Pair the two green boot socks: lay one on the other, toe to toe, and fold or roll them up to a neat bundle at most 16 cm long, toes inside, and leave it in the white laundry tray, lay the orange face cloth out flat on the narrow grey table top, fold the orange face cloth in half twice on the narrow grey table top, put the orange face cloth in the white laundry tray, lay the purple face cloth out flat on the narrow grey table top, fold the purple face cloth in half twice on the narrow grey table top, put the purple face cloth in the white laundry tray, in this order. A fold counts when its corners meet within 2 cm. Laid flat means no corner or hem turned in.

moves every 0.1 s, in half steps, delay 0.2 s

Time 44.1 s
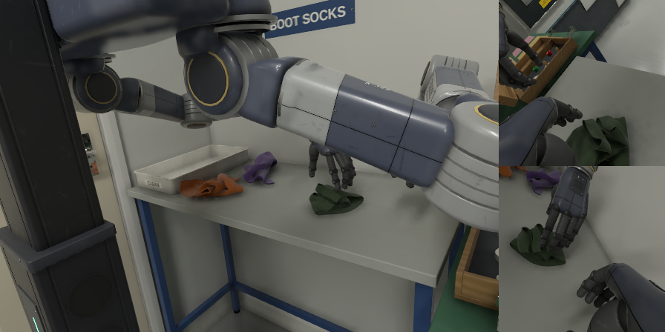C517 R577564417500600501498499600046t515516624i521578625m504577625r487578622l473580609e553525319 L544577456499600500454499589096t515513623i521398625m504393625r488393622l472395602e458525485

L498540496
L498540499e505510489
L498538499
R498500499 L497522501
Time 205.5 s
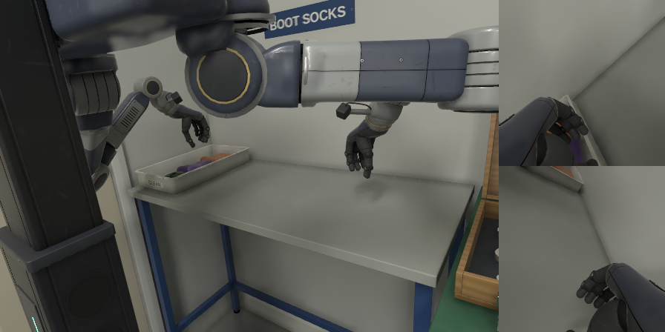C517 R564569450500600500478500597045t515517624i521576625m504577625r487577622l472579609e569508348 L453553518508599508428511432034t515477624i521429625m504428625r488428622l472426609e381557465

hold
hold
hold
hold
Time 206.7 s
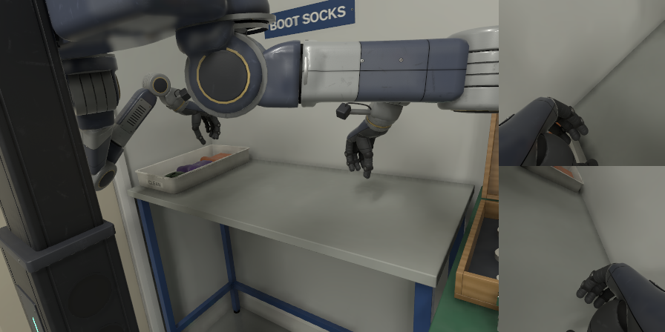C517 R564569450499600500478500597045t515517624i521576625m504577625r487577622l472579609e569508348 L461551513510599509425514435034t515477624i521429625m504428625r488428622l472426609e384557468

hold
hold
hold
hold
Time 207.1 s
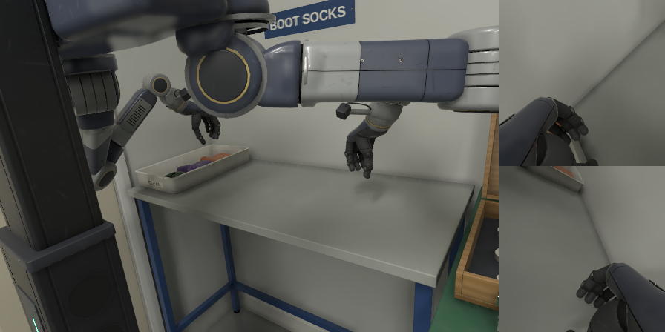C517 R564569450499600500478500597045t515517624i521576625m504577625r487577622l472579609e569508348 L461551513510599509425514435034t515477624i521429625m504428625r488428622l472426609e384557468

done
